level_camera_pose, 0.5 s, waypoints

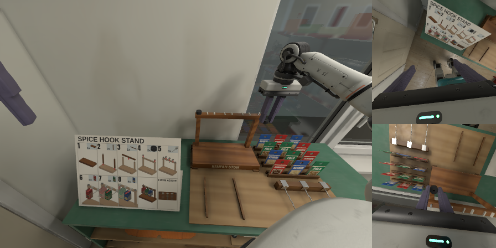R 352 324 484, 0 100 -1, -100 0 0, 26. L -303 106 134, 0 100 0, 87 0 50, 128. Base. Head -30 36. Camera 1385, 0 59 81, 100 0 0
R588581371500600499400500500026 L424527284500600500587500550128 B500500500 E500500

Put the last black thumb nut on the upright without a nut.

R588576379500600500400501496015 E501500
